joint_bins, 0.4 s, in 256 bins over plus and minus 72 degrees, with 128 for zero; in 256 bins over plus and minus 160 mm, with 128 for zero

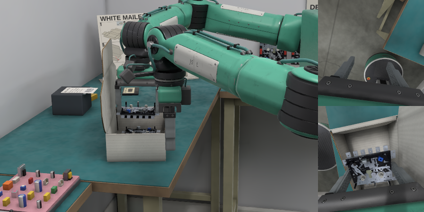R joints 102 20 -98 88 99 -87 -21, 618 -40 113, 3 -2 -100, 100 -3 3, 95. L joints 97 56 -86 111 97 -98 55, 536 280 142, 0 0 -100, -1 -100 0, 80. Torso joints 488. Base. Camera 549 1372 524, 1 -96 -27, -100 0 -2

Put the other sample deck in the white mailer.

128 125 128 126 128 129 128 198 128 128 128 128 128 128 128 185 128 128 128 128
